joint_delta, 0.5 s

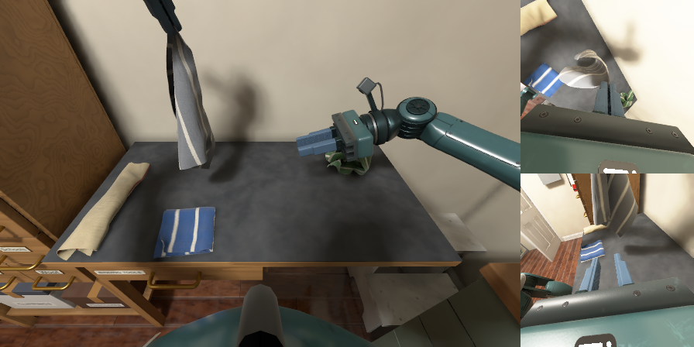R joints 72 54 -71 96 142 -53 -68, 486 -91 1032, 2 95 -31, 100 -2 -1, 26. L joints 146 32 -115 88 -63 75 -86, 515 141 1242, 50 -12 -86, 57 -70 43, 2. Torso joints 355. Base. Head 0 42. Camera 113 0 1290, 74 0 -67, 0 -100 0

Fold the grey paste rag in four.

R501500500500500500501500 L540437449536397514465502
